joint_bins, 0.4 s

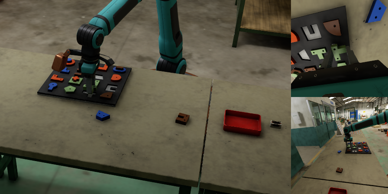R joints 28 13 93 0 74 67, 698 -335 55, 1 0 -100, 100 -9 0, 41. Camera 2238 -70 1040, -84 -2 -55, -7 100 6

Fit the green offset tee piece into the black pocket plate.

128 128 131 128 125 128 73
